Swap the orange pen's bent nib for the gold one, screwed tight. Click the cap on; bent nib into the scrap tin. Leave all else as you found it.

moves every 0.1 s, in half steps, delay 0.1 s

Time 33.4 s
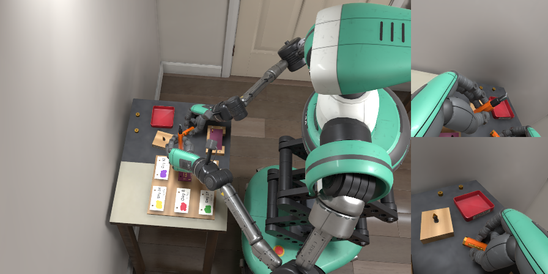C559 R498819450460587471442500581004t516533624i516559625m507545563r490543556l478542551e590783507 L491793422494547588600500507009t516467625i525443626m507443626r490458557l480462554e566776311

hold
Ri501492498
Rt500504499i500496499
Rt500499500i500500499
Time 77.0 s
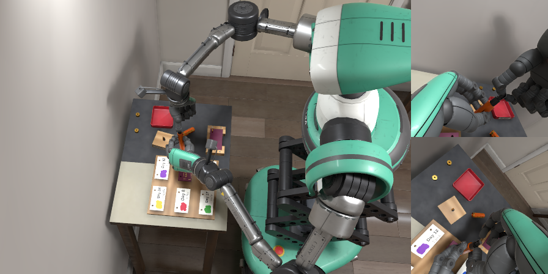C559 R491783429514587452513546588004t518533607i519561608m506544574r490540566l478539559e537732494 L491793422494547588600500507010t517468626i524442626m505444625r490457557l479461554e566776311

Ri500495500
R502500500500502498500t500501500i500495500
R500498500500498502500t500502500i500495500
R500500500497482510500t500503500i501495500
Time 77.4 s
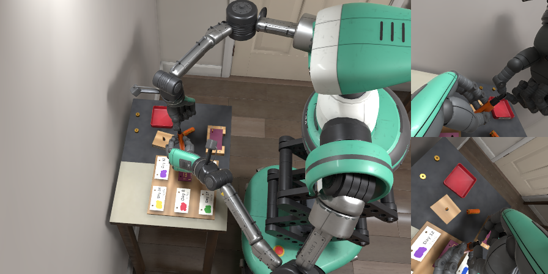C559 R491783429514587452516546587001t518534607i519556608m507544574r490540566l478539559e536731493 L491793422494547588600500507010t517468626i524442626m505444626r490457557l479461554e566776311

R500500502495462521500t500503500i500499500
R501500504490438534500t500500499i500498499e523492549
R501500504486420544500t500504496i501494496m500500498r500501498l501500499
R500500502484412549500t501508494i502490494m500500497r500500497l501500497
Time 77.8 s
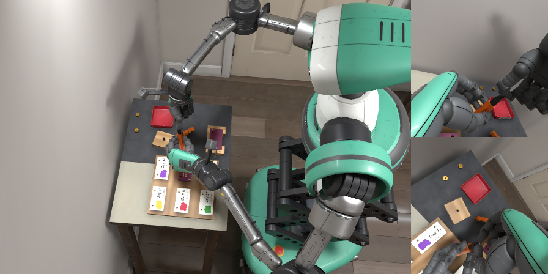C559 R491784430514587452470550581000t518535606i519555608m507544574r490540566l478539559e541730502 L491793422494547588600500507010t517468626i524442626m505444626r490457557l479461554e566776311

R498500502485412551500t501510494i502490494m500500497r500500497
R498500500485412551500t501511495i502490495m500500497r500500497
R498500500485412551500m500500497r500500497l501500498
R498498500485412551500m500500497r500500497l501501498
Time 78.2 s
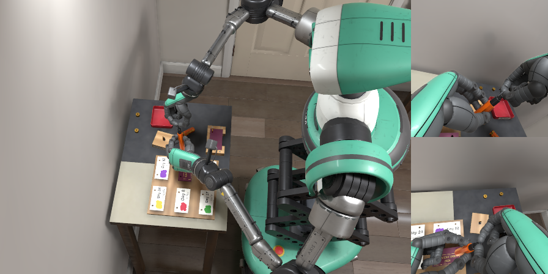C559 R490784430514587453410531530000t517536606i519554608m507544569r490540562l479539556e552734516 L491793422494547588600500507010t517468626i524442626m505444625r490457557l479461554e566776311

R498498500482412549500i502490494m500500497r500500497l500500498
R498498500484418547500m500500497r500500497l500500498e548510538
R498498500486424542500
R498498500487430540500m500500497r500501497l500501498
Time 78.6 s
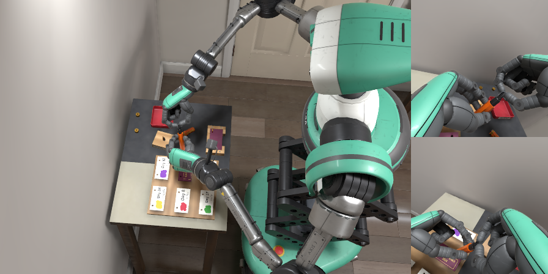C559 R490784430514587453403504477000t517537606i520554608m507544566r490540559l479540553e561736524 L491793422494547588600500506010t516469626i524443626m505444626r490457557l479461554e566776311

R494498501487436538500
R494498501487440536500
R496498501488438534500t503509495m500501498r500501499l500501499e504564481
R496498499489432536500e497586464
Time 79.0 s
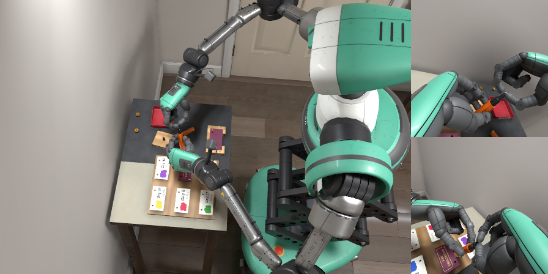C559 R489784429513587453426477437000t517537606i520554608m507544564r490541557l478541552e563744523 L491792422494547588600500507010t517469626i524442626m505444625r490457557l479461554e566776311

R498500498487426538500
R500498498486420542500r499502499
R500496498486420544500
R500496498487432538500
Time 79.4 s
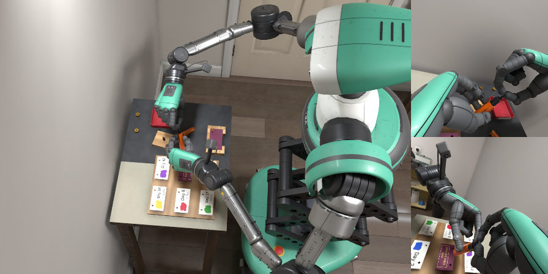C559 R489784429514587452479455413000t517537606i520554608m507545562r490543556l478542551e558756513 L491793422494547588600500507010t517468626i524442626m505444626r490457557l479461554e566776311

R500496498491450525500
R500498500496474513500
hold
hold
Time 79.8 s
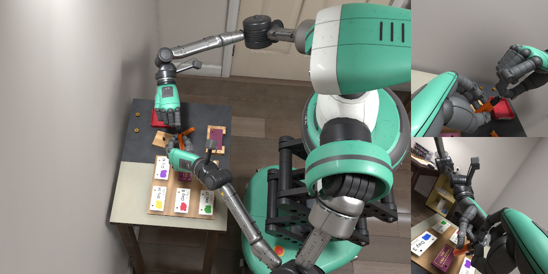C559 R489783429514586451505450414000t517537606i520554608m507545562r490543556l478542551e553757507 L491793422494547588600500507010t517468626i524442626m505444626r490457557l479461554e566776311

hold
Rt502506497i500492496
Rt501502499i500498499
Rt500499500i500501500
R500498500t500499500i501502500
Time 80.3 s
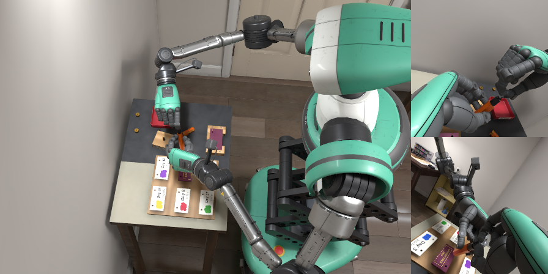C559 R489784429514586451505450414000t518536607i520554608m507545562r490543556l478542551e553757507 L491793422494547588600500507010t517468626i524442626m505444625r490457557l479461554e566776311

Rt500498500i501502500
Rt500497500i500502500
Rt500493501i499508500m500499503r500499502l500499502
Rt500493500i498509500m500498507r501497503l500499504
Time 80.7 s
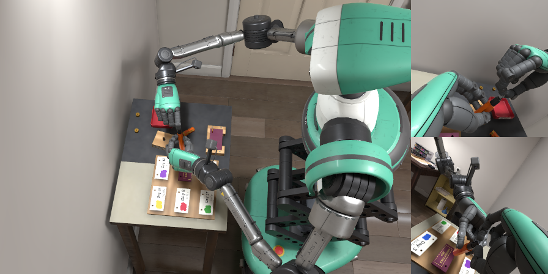C559 R489783429514586451505450413004t517532607i520558608m507545563r490543556l478541552e553757507 L491793422494547588600500507010t516468626i524442626m505444626r490457557l479461554e566776311

Rt500496500m500499509r500498506l500499503
Ri498503499m500499507r500499503l501499505
Rm500500505r500500502
Rr500500502l501499504
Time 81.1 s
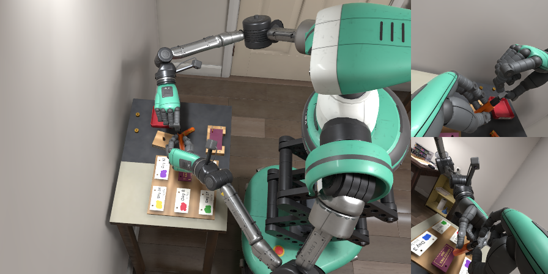C559 R489783429514586451505450413011t517528607i518565608m507543572r490540561l478540557e553757507 L491793422494547588600500507010t516468626i524442626m505444626r490457557l479461554e566776311

R500500500502506498500
R500500502504522487500r500500502
R500500502507544475500r500500502
R501500504511568462500r500500502e544482557
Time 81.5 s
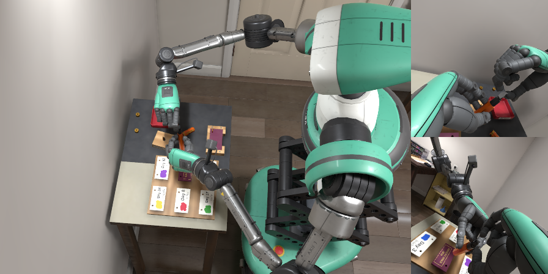C559 R489784429515586452492452412011t517528607i517565607m507543574r490540563l479539559e557757510 L491793422494547588600500507010t516468626i524442626m505444626r490457557l479461554e566776311

R501500504514580456500r500500502
R501498504512578458500e532444558
R502498502509570462500r500500501e517422548
R503500504507566465500
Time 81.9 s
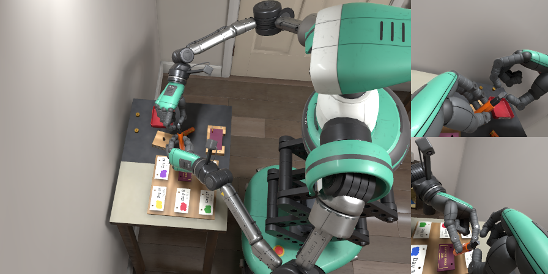C559 R489784429514587452437471428011t517528607i517565607m507543574r490540565l479539559e563746522 L491793422494547588600500507010t516468626i524442626m505444626r490457557l479461554e566776311

R503498504509562464500
R504500501509560464500e493454507
R502498500509564462500
R502500500510572458500
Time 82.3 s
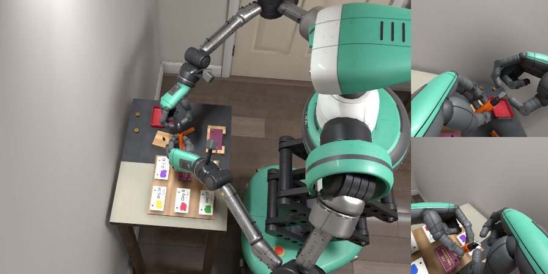C559 R490784430515586452405499469011t517528607i517565607m507543574r490540566l479539559e562736525 L491793422494547588600500507010t516468626i524442626m505444626r490457557l479461554e566776311

R502500500514578456500
R502498500516586451500
R502498500517592449500e441482452
R502498500517594447500
